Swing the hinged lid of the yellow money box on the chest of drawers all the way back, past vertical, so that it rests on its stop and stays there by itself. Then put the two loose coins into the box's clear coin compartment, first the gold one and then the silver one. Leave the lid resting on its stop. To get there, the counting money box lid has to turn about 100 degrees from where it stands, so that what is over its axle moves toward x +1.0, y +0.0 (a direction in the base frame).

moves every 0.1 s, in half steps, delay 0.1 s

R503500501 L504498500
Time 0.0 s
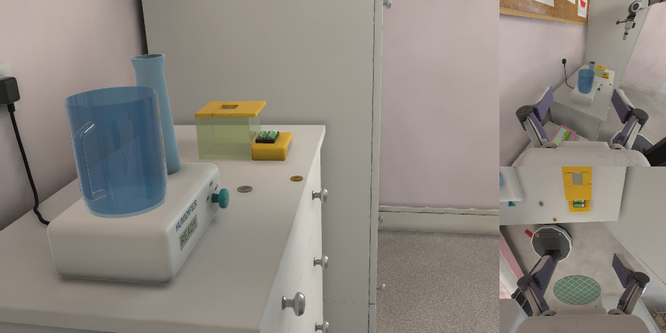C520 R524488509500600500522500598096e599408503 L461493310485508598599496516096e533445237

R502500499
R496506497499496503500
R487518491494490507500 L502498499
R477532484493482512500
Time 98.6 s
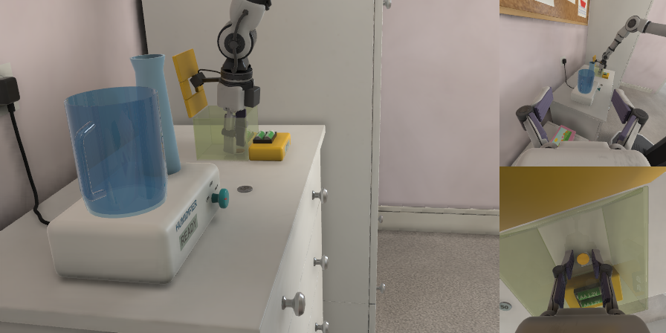C520 R486581513490599513546493589031e528460490 L461493310485508598599496516096e533446236

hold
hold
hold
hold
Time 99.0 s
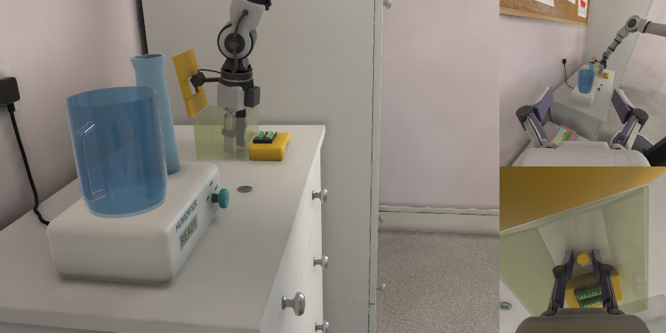C520 R486581513490599513546493589031e528460490 L461493310485508598599496516096e533446236

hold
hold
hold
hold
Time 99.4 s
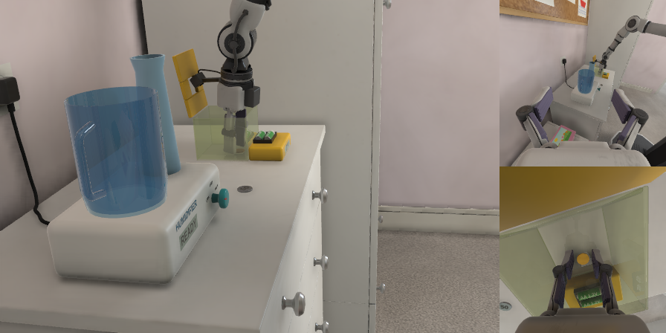C520 R486581513490599513546493589031e528460490 L461493310485508598599496516096e533446236

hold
R503482501
R503464501
R504438500
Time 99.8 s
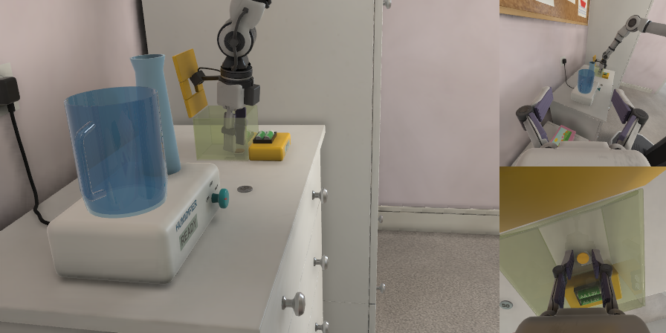C520 R486579514490599513546493589031e529459490 L461493310485508598599496516096e533446236

R504420500
R503402501
R504394498
R509400482505498497500
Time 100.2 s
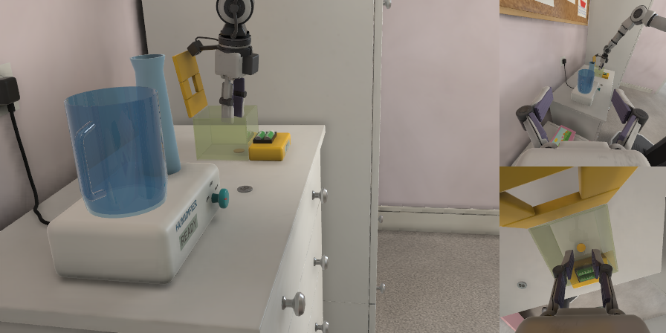C520 R486562513490599513545493589031e534446491 L461493310485508599599496516096e533446236

R515414462511494495504
R524436433522486494500
R532456412529480495500
R535466400530476497500
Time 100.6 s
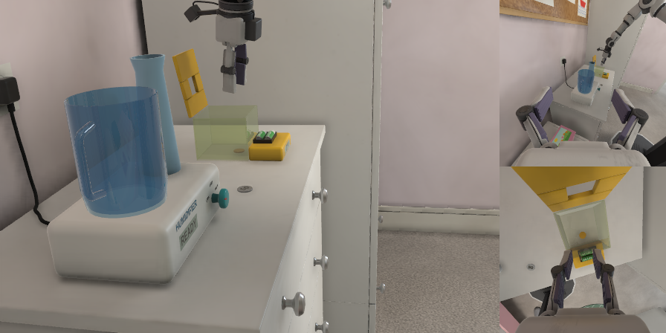C520 R490547504491597523539482590035e538430486 L461493310485508599599496516096e533445237

R534466398527474501504
R537468399522470505500
R537472399519466507500
R532484399513464505500
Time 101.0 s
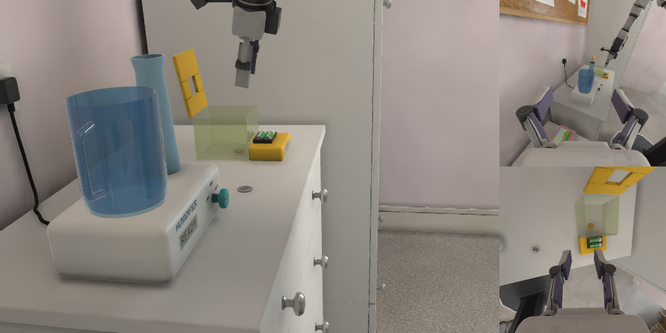C520 R496540483483591539522465591039e533418462 L461494310485508599599496516096e533445237

R527500401510466502504
R516534411495474503500
R503562426479486503500
R495576456469500504500
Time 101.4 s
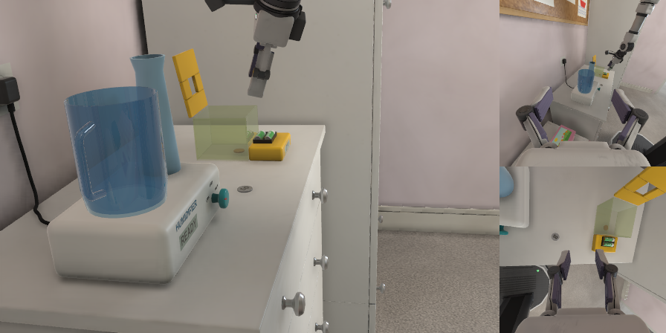C520 R500542464472589537504462593043e530416434 L461494309485508599599496516096e533445237

R490574478464510504500
R486572493462516504500
R484570499464520504500
R483572501469518504500
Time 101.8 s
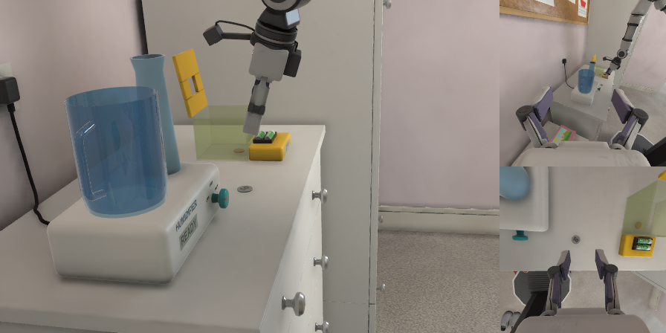C520 R497557459472594518512485598043e523426442 L461493310485508598599496516096e533445237

R481572502477514502500
R484560503486508502500
R489542505492504502500
R497520504
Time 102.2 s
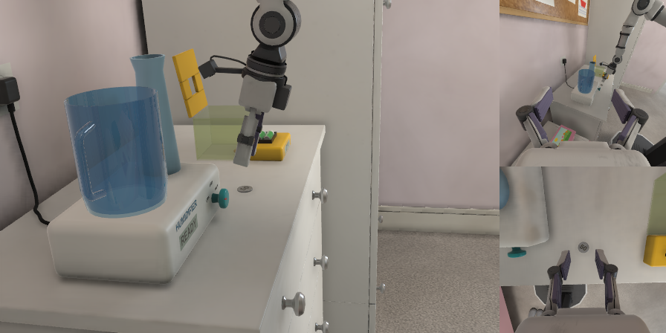C520 R493570459472596507521499598043e518439453 L461493310484508598599496516096e533446236

R501506502
hold
hold
hold
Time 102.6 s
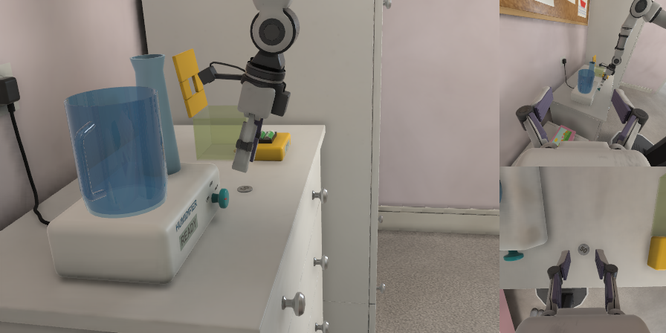C520 R493572460472596506521500598043e518442455 L461493310485508599599496516096e533445237

hold
hold
R501498502
hold
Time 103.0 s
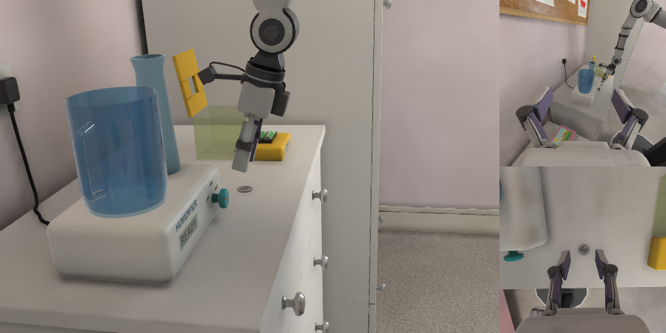C520 R493572460472596506521500598043e518442455 L461493310485508599599496516096e533445237

hold
hold
hold
hold
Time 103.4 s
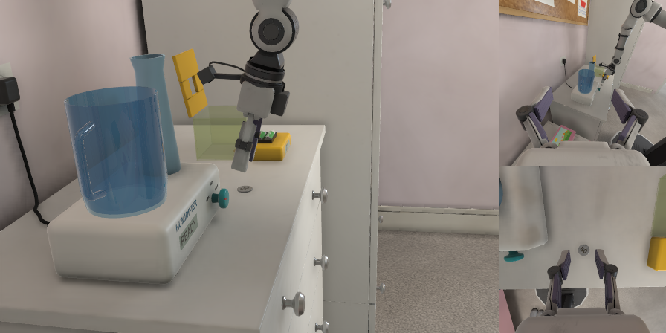C520 R492572460472596506521500598043e518442455 L461493310485508598599496516096e533445237

hold
hold
hold
hold
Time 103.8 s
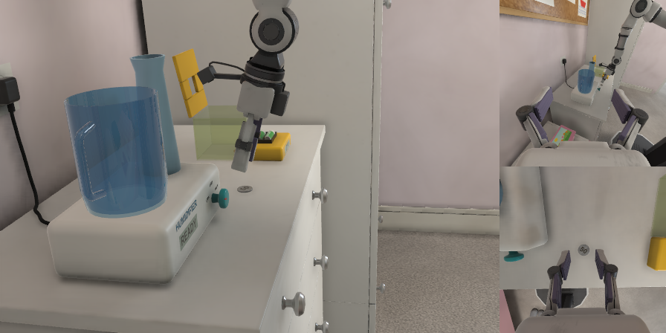C520 R492572460472596506521500598043e518442455 L461493310485508598599496516096e533445237

hold
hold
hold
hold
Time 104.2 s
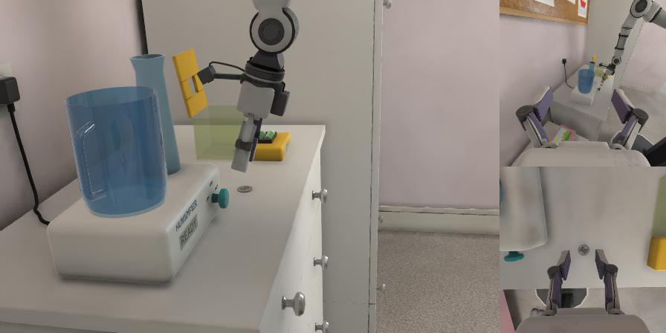C520 R492572460472596506521500598043e518442455 L461493310485508598599496516096e533445237

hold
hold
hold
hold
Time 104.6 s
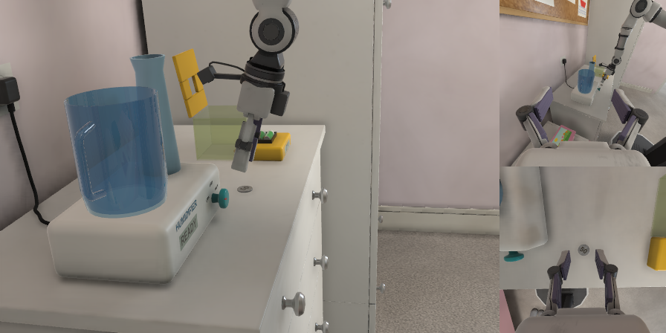C520 R492572460472596506521500598043e518442455 L461493310485508598599496516096e533445237

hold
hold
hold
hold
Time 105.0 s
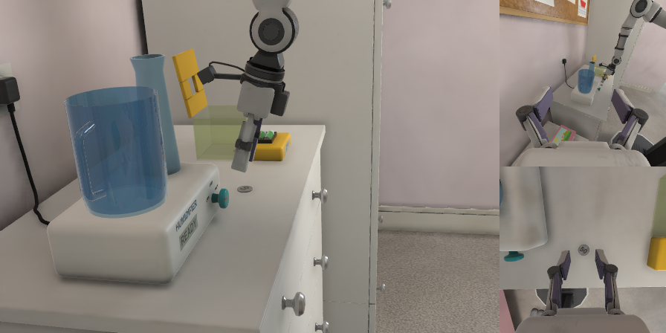C520 R492572460472596506521500598043e518442455 L461493310485508598599496516096e533445237

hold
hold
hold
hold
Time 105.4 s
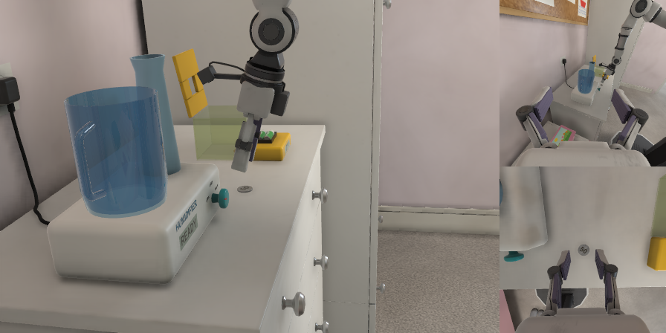C520 R492572460472596506521500598043e518442455 L461493310485508598599496516096e533445237

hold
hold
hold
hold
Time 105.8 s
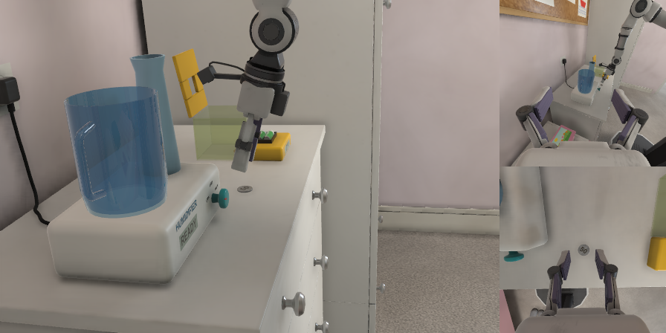C520 R492572460472596506521500598043e518442455 L461493310485508598599496516096e533445237

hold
R497512504499504498500
R494528505499506498500
R493542508498508496500
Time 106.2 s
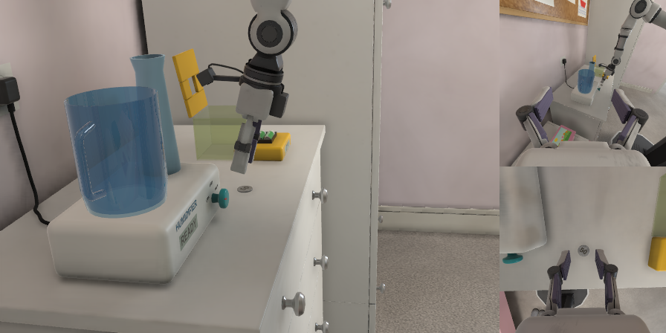C520 R492574460473596506523500597043e517443455 L461493310485508598599496516096e533445237

R494546507498508496500
R495540504
R501528502
R503512501
